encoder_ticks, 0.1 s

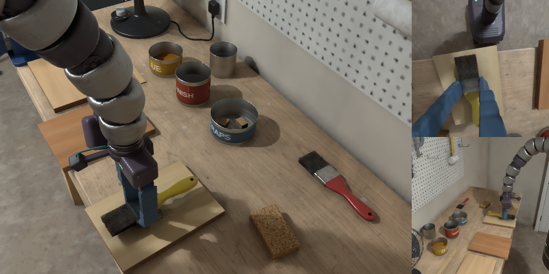R joints 17 14 15 27 -37 11 -9, 456 -188 53, 1 6 -100, -6 100 6, 50. Torso joints 312. Camera 277 -734 806, 39 59 -71, 85 -53 2
2236,2212,2223,2353,1631,2172,1945,50,312

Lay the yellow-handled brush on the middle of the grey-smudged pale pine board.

2235,2219,2217,2353,1631,2164,1952,40,312
